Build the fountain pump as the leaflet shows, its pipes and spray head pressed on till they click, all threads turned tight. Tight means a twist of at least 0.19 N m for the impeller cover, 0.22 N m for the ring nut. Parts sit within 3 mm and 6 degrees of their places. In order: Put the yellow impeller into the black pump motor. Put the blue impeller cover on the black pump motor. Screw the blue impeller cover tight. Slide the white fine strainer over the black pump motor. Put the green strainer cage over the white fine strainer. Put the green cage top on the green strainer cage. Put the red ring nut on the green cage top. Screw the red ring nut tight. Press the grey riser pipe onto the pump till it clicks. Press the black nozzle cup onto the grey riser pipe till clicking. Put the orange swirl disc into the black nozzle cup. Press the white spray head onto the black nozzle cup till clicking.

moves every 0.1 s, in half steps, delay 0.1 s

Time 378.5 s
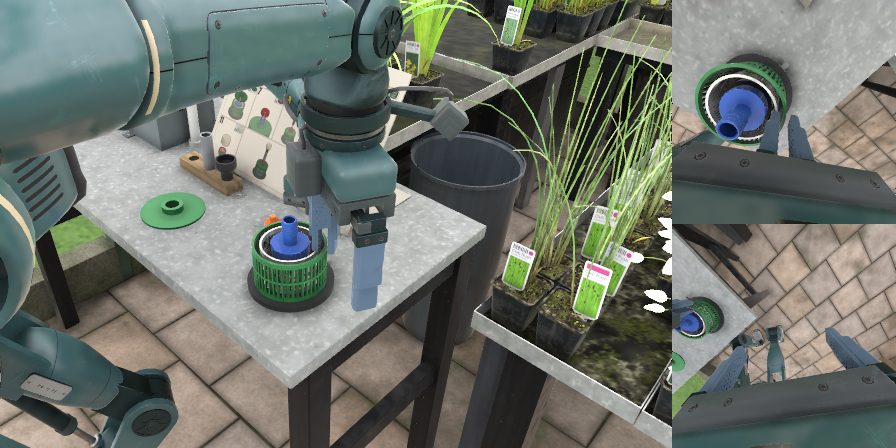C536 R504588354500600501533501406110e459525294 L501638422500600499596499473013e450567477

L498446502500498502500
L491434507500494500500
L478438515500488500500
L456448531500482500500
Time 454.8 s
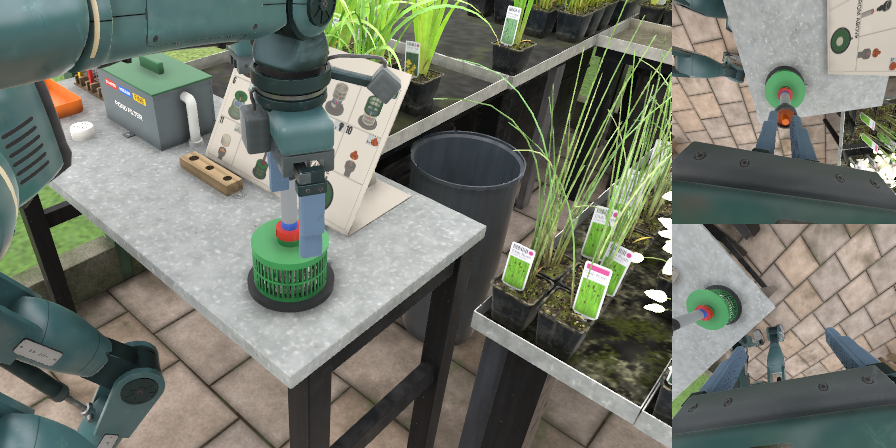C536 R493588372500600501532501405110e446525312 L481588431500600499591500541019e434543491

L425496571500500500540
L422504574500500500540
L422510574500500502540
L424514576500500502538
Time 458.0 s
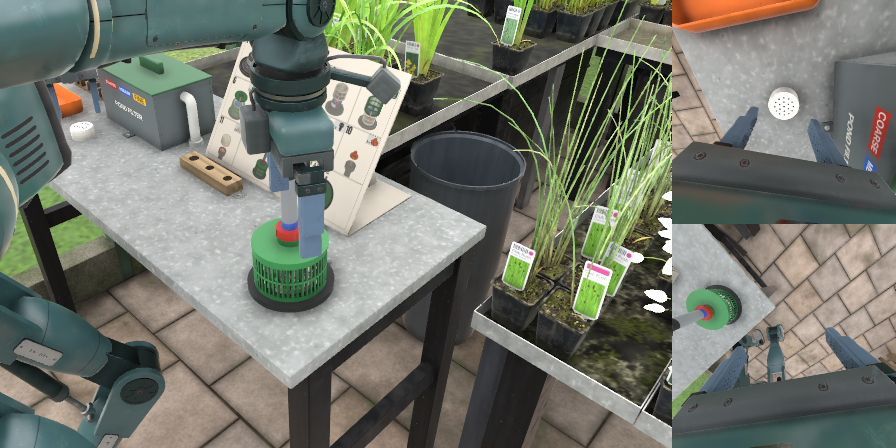C536 R493588372500600501532501405110e446525312 L360647550501600500591499541070e303583501

hold
hold
hold
L500500500
L500504500
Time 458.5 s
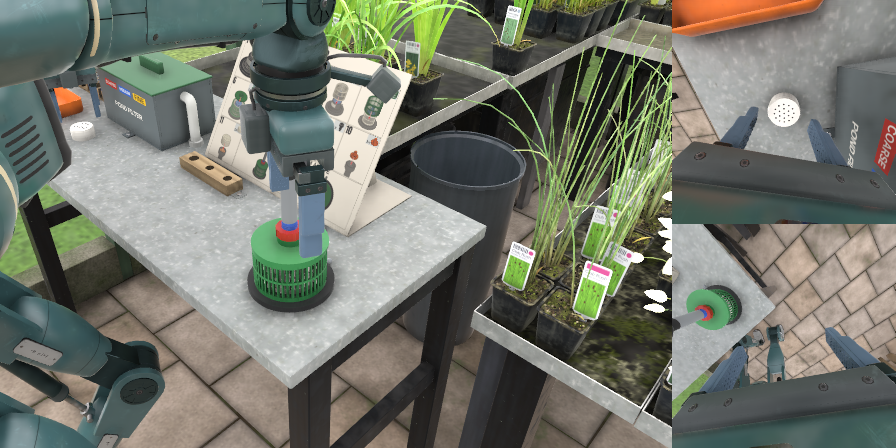C536 R493588372500600501532501405110e446525312 L360648551501600500591499541070e303583501

L500520500
L500540500
L500546500
L500542500e503510504
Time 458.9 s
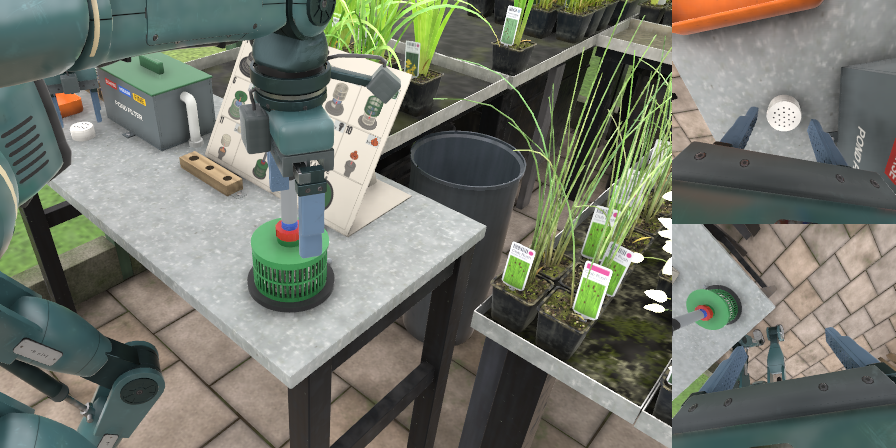C536 R493588372500600501532501405110e446525312 L360653551501600500591499541070e304584502

L500524500e502510502
hold
L502500500
L502500500500502500470
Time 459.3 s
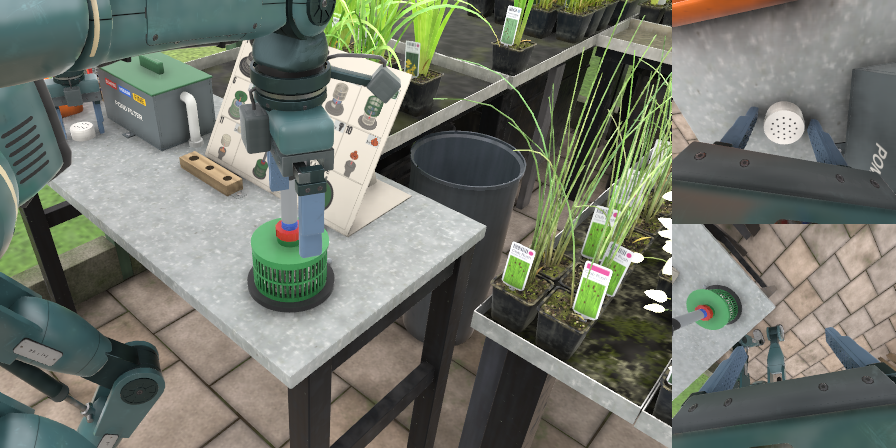C536 R493588372500600501532501405110e446525312 L360658551501600500591499541070e304585503

L500500500
hold
hold
hold
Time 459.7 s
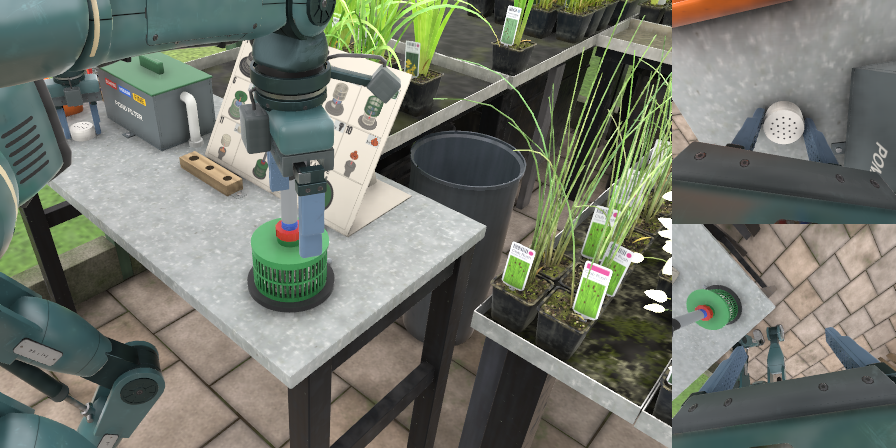C536 R493588372500600501532501405110e446525312 L361658551501600500592499540050e304585503

hold
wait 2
L505464495
L512428488e493488491
L527414474e495488495
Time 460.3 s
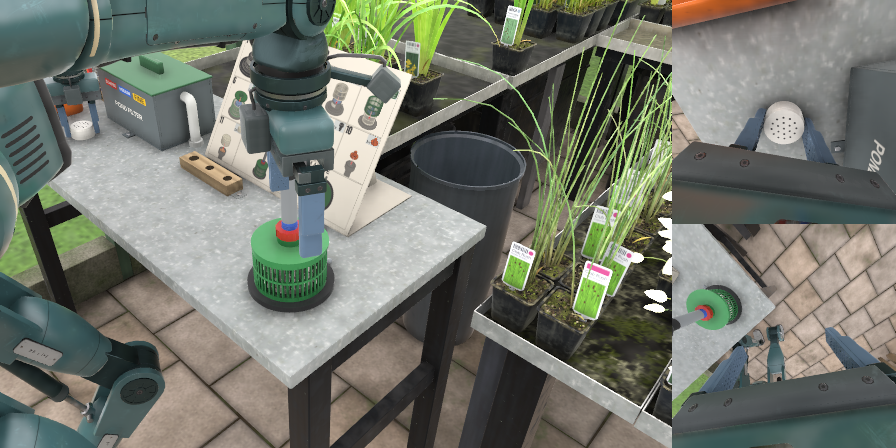C536 R493588372500600501532501405110e446525312 L361655550501600500592499540050e304584502

L539414462e500492502
L548420453e506490511
L555428448e509494519
L560434441e518496530
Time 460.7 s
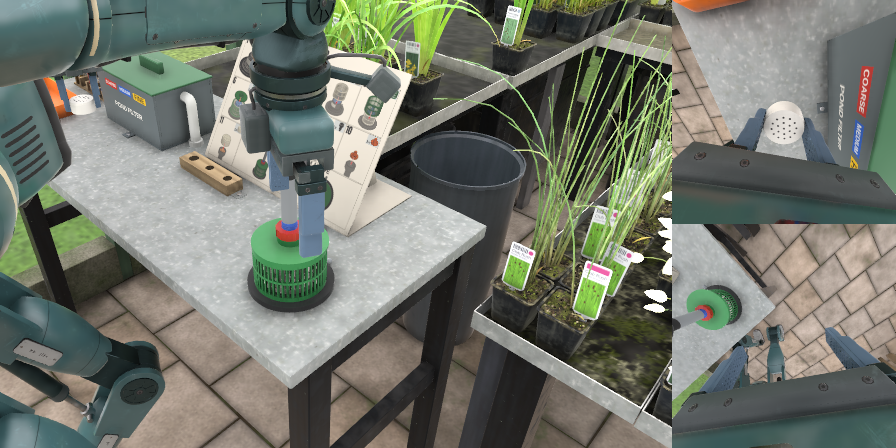C536 R493588372500600501532501405110e446525312 L370634541501600500592499540050e305582504

L564440438e528496540
L566446438500498500500e531480546
L567448436e540472555
L567452434
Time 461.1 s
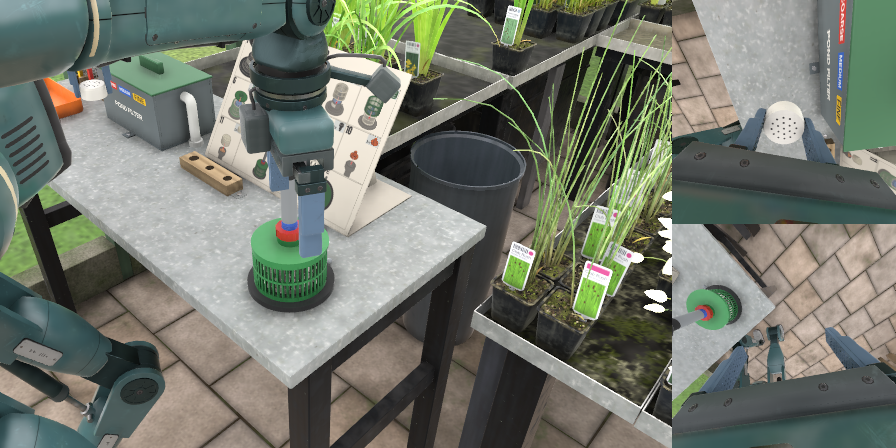C536 R493588372500600501532501405110e446525312 L382623529501600501591499541050e310580511

L569456433
L571458433
L571460431
L571462431
